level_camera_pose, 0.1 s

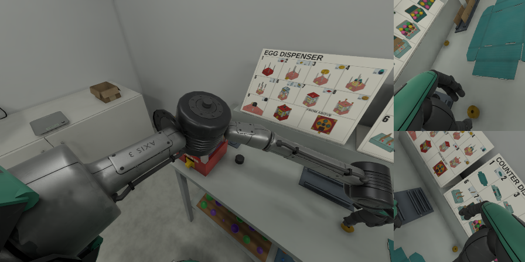R 569 221 97, -1 100 -1, 16 1 99, 96, tips 15 -12 123, 24 106 124, 6 106 126, -10 41 66, -22 39 60. L 410 452 129, 1 100 0, -99 1 -11, 39, tips 15 -20 124, 24 -74 125, 6 -74 125, -10 -40 66, -21 -39 60. Base. Head 25 34. Camera 1308, -3 65 76, 100 5 0
R642555274499600499516501599096t500500500i500500500m500500500r500500500l500500500 L603613282501600500401501489039t500500500i500500500m500500500r500500500l500500500 B500500500 E500500

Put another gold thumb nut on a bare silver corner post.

Rr500500499 L602616282501600500401501489039 E499500
